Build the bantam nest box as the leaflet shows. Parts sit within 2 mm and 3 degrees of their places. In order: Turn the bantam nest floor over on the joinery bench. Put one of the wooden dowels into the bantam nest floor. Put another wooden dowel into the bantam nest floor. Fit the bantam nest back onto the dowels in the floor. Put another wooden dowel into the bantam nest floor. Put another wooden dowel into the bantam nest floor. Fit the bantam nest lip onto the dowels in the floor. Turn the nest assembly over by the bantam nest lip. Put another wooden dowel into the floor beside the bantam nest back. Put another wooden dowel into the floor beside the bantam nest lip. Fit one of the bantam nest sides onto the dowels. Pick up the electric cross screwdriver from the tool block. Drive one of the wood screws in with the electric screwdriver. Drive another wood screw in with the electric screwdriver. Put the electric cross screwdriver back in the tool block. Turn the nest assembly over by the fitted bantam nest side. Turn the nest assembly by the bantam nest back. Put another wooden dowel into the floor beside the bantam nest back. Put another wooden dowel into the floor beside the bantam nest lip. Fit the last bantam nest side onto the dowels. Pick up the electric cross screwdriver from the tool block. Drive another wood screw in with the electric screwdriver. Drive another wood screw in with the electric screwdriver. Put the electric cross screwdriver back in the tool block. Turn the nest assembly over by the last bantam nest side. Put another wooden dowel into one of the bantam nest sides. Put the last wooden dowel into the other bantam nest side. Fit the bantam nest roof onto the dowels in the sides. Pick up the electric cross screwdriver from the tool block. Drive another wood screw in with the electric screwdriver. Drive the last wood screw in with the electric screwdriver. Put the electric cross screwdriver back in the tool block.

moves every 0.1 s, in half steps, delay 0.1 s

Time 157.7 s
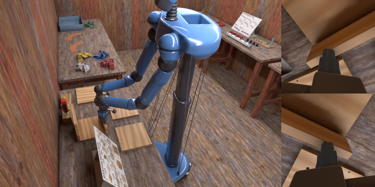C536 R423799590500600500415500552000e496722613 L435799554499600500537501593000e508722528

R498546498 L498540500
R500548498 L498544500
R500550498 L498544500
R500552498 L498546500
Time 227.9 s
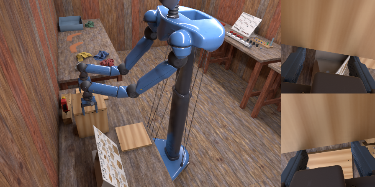C536 R392758603499600501406499467080e471710620 L415758538501600496594501533080e494702534

R506504487 L496502516
R506506487 L496504516
R506504487 L496502516
hold
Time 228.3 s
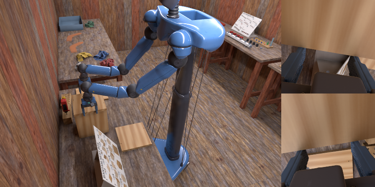C536 R392760603499600501406499467080e471710620 L415759538501600496594501533080e494702534

R506500485 L496500516
hold
hold
R506506485 L496508516
R506512485 L496514516
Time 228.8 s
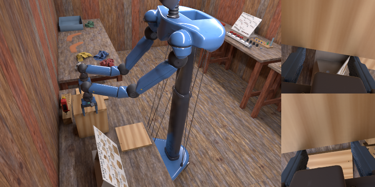C536 R392760603499600501406499467080e471710620 L415759538500600496594501533080e494702534

R506510485 L496512516
R506506487
R503502492 L499504510
R500498500 L502500502
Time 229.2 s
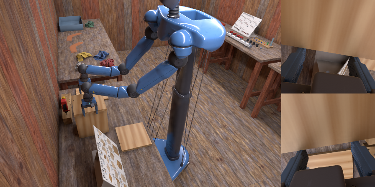C536 R392761604499600500406499467080e471710620 L415760538500600497594501533080e494702534

R497494510496502500500 L505498493
R494492517 L508496483
R498494514
L503496494
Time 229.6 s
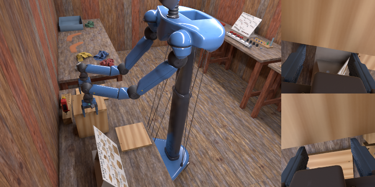C536 R391760606499600498405499468080e470710621 L415759536499600498595501533080e496704532

hold
hold
L500500500
hold
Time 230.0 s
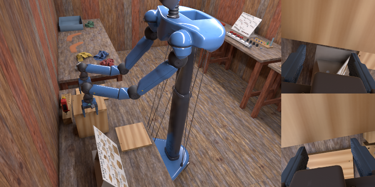C536 R392760606499600498405499468080e470710621 L416759535499600498595501533080e496704532

R500486502 L502490500
R500460502 L502474500
R502444496500500500460 L502462502500500500460
R504446486498502500460 L502458502500500500460
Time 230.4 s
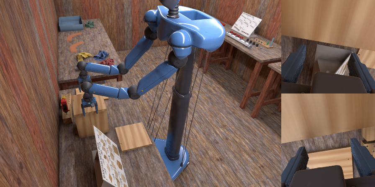C536 R391754606499600498405499468080e470710621 L416756535499600498595501533080e496704532

R504454468496504500460 L507462507502500500460
R504462444494506497500 L514470516506496503460
R507474418492508497460 L524478523508492503460
R512484399490512497460 L531486532510490503460
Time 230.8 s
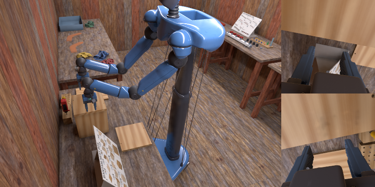C536 R393745594500600494404499473046e467707616 L419748539498600502593502535034e498706533

R513492387488514497460 L538492539511490505466
R512500379486514496468 L545496545513488506500
R512508377486514498500 L551500550515486506500
R512510379486514498500 L548504552515484506500
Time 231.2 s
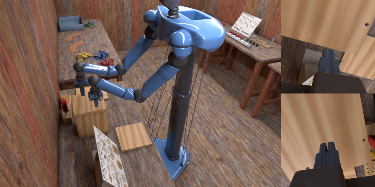C536 R395744571502599486402499482000e467705609 L427746547493599510590502543000e505711534

R511512389488512497500 L545506547513486506500
R507512400488510499500 L539506543513488506500
R508512416490510499500 L532508534512490503500
R505512436492508499500 L527506529510492503500
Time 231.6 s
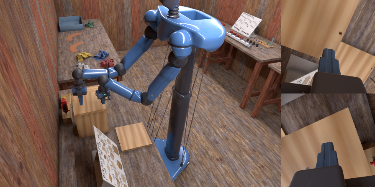C536 R398747545502597477400500492000e466699598 L437748558487597520585501553000e518720535

R503508458494504499500 L518504520506494503500
R502502482 L509502509
hold
hold
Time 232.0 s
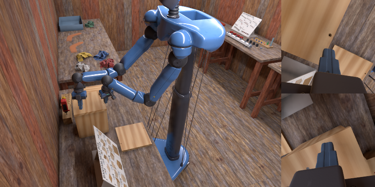C536 R398748539502597475400500494000e465697595 L439749560485596522583500555000e522721535

hold
B502500500
B508501501
B515501501
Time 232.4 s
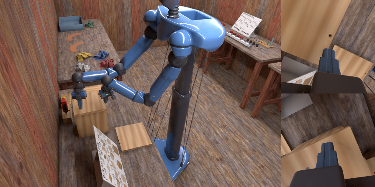C536 R397748539502597474400500494000e464697595 L439748560485596522583501555000e520721535

B518501502
B517501502
B511501501
hold
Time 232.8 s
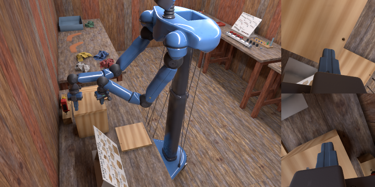C536 R389749535502597475400501493000e458697592 L431749556486597522583500556000e514721532

hold
hold
R508494503
hold
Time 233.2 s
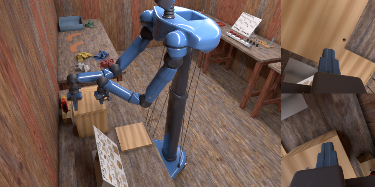C536 R392748536502597474400500493000e458697592 L433748557485596522583501556000e514721532

hold
hold
hold
hold
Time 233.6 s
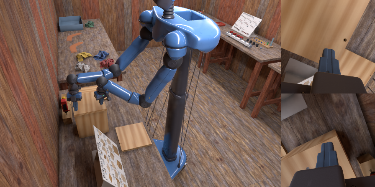C536 R390749535502597475400501493000e458697592 L431749556485597522583500556000e514721532

hold
R509504507 L509504505
R509516509 L509516507
R505526507500502500500 L505524505
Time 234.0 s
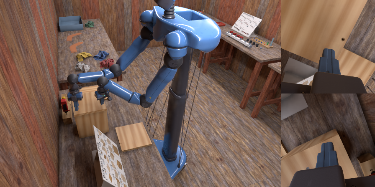C536 R392750537502597474400500493000e459699593 L433750558485596522583500556000e516722532

R500526502 L502524500
R500516500 L500516500
hold
hold
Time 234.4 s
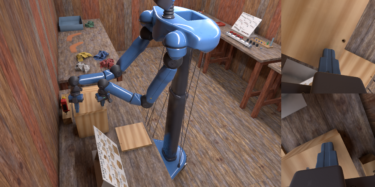C536 R392754537502597474400500494000e460700593 L433754558485597522583500556000e517722532

hold
hold
R496510498 L496508500
R493520495 L492518499
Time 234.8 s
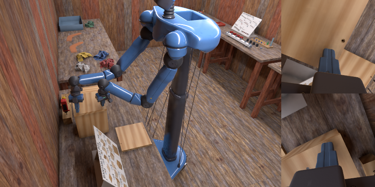C536 R392755537502597474400500494000e459699593 L433754558485596522583500556000e517722532

R494524497 L494520499
R498524500 L498520500
R500530500 L500524500
R500536500 L498528500
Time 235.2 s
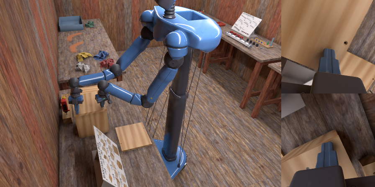C536 R391757536501597474400499494000e458698592 L433757558484596522583501556000e517722532

R500540500 L498530500
R500544500 L498534500
L498536500
R500546500500500496500
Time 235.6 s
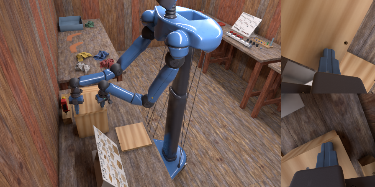C536 R391757536500597474400498494000e458697592 L433757558483596521583503556000e517722532

hold
hold
R500520500 L498512500
R500496500 L498490500
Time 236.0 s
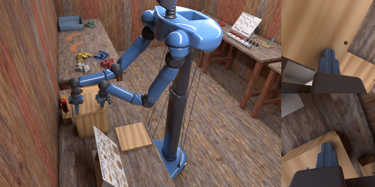C536 R391757536500597474400498494000e458698592 L433757558484596521583502556000e517722532

R498476500 L498472500
R500460500 L502460500
R508466501 L508472503
L508488503
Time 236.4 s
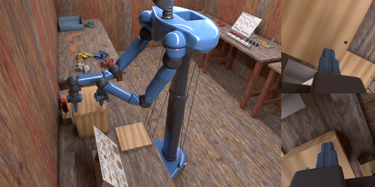C536 R390751536501597474400500494000e459699593 L432751558485596522583500556000e515722532

hold
hold
hold
hold
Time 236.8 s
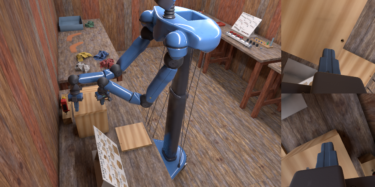C536 R391751536501597474400500494000e459698593 L432751558485596522583500556000e515721532

R498502500 L500502500
R498500500 L500502498
L500500498
hold
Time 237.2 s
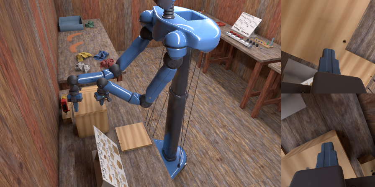C536 R390751536501597474400500494000e458698592 L432751557485596522583500556000e515721532

hold
hold
B501497498
B502491494
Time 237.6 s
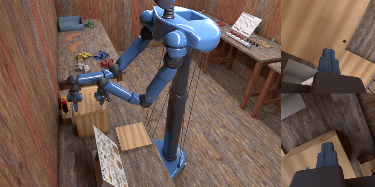C536 R390751536501597474400500494000e458698593 L432751558485596522583500555000e515721532

B502481488
B502471482
B503463477
B505455472
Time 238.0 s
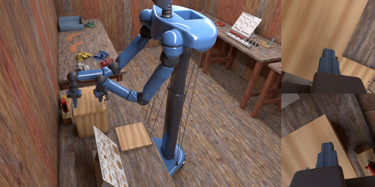C536 R384751555500597475400500499000e454698608 L426751574486596523586500551000e507721545

B505449467
B505445464
L500500502 B505441462
B505439461
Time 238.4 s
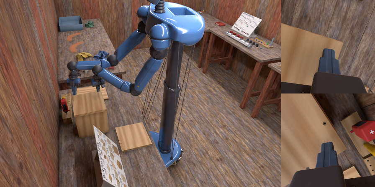C536 R373752592498597474400500509000e449698633 L417752606489596524590500543000e497721565

B505437460
B504438460
B504440461
B505443463
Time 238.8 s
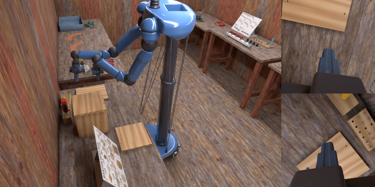C536 R364752646494597475403500523000e446698680 L410752655492597525595500530000e483721606

B505448466
B504454470
B504461474
B504468479
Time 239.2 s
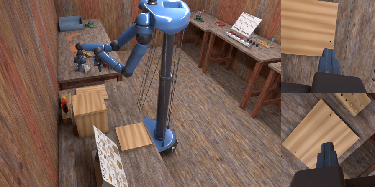C536 R363752684492596475405500532000e447698710 L409752688494597525598500521000e477721633

B502477485
R500500494 B501486491
hold
hold
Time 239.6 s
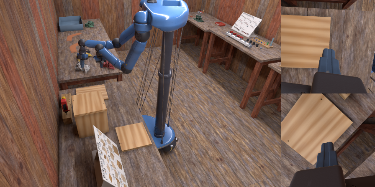C536 R364752697491596475406500535000e448698719 L410752699495597525598500517000e476721641

hold
hold
hold
hold
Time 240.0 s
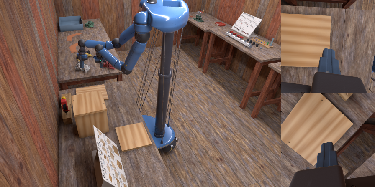C536 R363751694491597476406500535000e448698719 L410751697495596526598500518000e476721641

hold
hold
hold
hold
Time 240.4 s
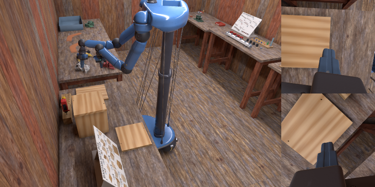C536 R364752696491597476406500535000e448698719 L410752698495597526598500517000e476721641

hold
R500506500e500506500 L500506500e500506500
R501516502e500516500 L501516502e500516500
R501524502e500526500 L501526502e500526500
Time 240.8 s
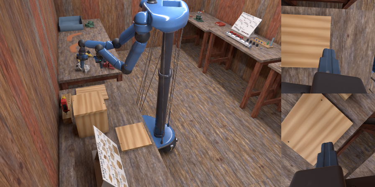C536 R363753695491597476406500535000e448699719 L410753698495596526598500518000e476723641

R501532502e500536500 L501534502e500534500
R500542500e500540500 L500542500e500540500
R499550498e500542500 L499548498e502542499
R499548498e500542500 L499548498e502542499
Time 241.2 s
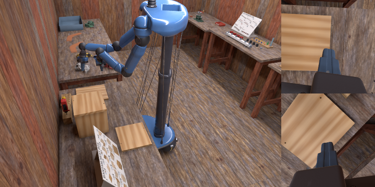C536 R363763695491597476406500535000e448708719 L410763698495596526598500517000e476731641

R500544500e500542500 L502544499e502542499
R501540502e500542500 L502540501e502542499
R501540502e500542500 L501540502e500540500
R502540499e500542500 L500540500e500540500
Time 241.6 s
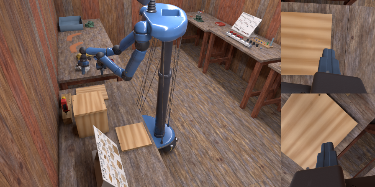C536 R363773695491597476406500535000e448717719 L410772698495596526598500518000e476741641

R502538499e500540500 L499538498e500540500
R499538498e500538500 L502540499e500540500
R500538500e500540500 L502538499e500540500
R500538500e500540500 L500540500e500540500
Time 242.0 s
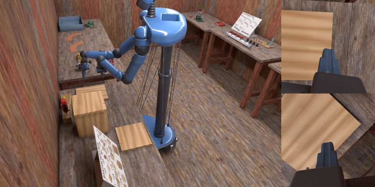C536 R363780695491597476406500535000e448724719 L410781698495596526598500517000e476747641

R500538500e500540500 L500538500e498540501
R500538500e500540500 L500538500e500540500
R500538500e500540500 L500538500e500540500
R500538500e500540500 L500538500e500540500
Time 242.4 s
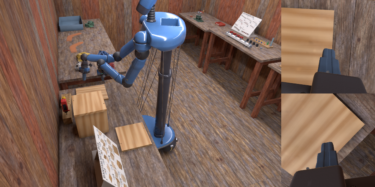C536 R363790695491597476406500535000e448735719 L410790698495596526598500518000e476759641

R500540500e500540500 L500540500e500540500
R502540499e500540500 L500540500e500540500
R502538499e500540500 L502538499e500540500
R500538500e500540500 L502538499e500540500
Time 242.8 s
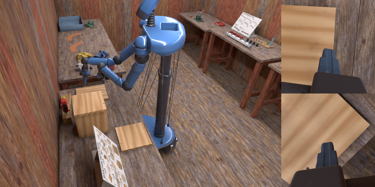C536 R364799695491597476406500535000e448744719 L410799698495596526598500518000e476768641

R500538500e500540500 L500538500e500540500
R500534500e500540500 L500534500e498538501
R500524500e500538500 L500524500e497536503
R500514500e500524500 L500512500e499522502
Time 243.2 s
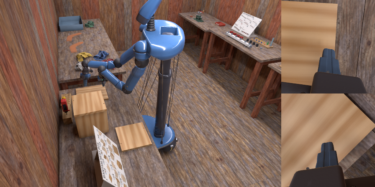C536 R363807695491597476406500535000e448753719 L410807698495597526598500518000e476776641

hold
hold
hold
L502502499
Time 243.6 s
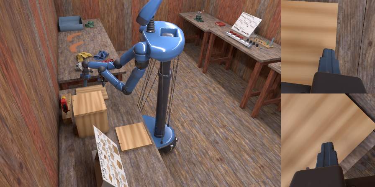C536 R363807695491597476406500535000e448753719 L410807698495596526598500518000e476777641

hold
L495498497500498500540
L482492482498492499540
L467484468496484499540
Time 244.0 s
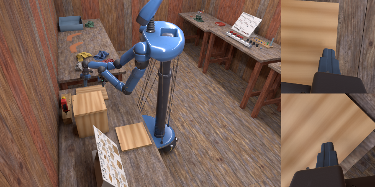C536 R363807695491597476406500535000e448753719 L408806696495597525598500520000e475777641

L453478456496476499540
L443474444495472497540
L434468432495466497540
L427464426493462498532
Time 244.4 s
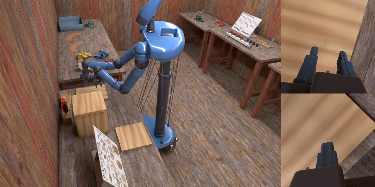C536 R363807695491597476406500535000e448753719 L396801684492598520591500541052e467774640

L423460419493460498500
L422458415494460500500
L422458415494460500500
L424458414494458500500
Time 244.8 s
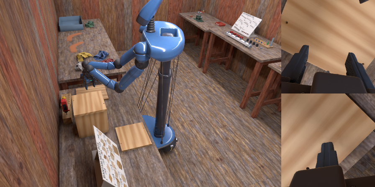C536 R363807695491597476406500535000e448753719 L379792666488598512575501567070e455767637

L427456411494458500500
L429452411494458502500
L433450410494458502500
L437450408496460499500
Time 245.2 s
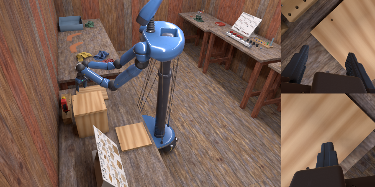C536 R363807695491597476406500535000e448753719 L363781646485599504549504587070e443757631

L441446407498460499500
L446442406498460501500
L452442404498460499500
L460446401499460498500
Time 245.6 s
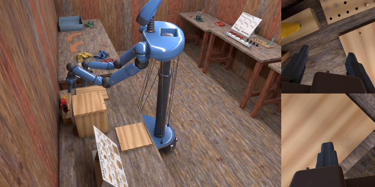C536 R363807695491597476406500535000e448753719 L352771627486599498524505597070e434748625

L472454395501458496500
L483466396504458493500
L494480404506462492500
L504492415506468492500
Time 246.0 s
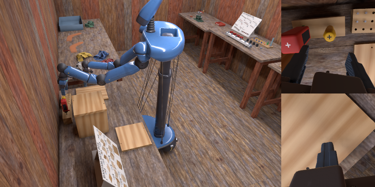C536 R363807695491597476406500535000e448753719 L346762602493600497489502599070e424731612

L506500431504474493500
L507504448504478493500
L509506460502482493500
L508504470501488496500
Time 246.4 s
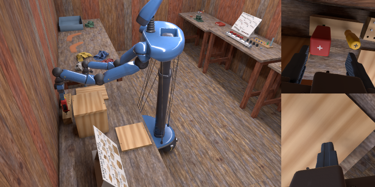C536 R363807695491597476406500535000e448753719 L348762589499600500472500596070e423726604

L504502484
hold
hold
hold
hold
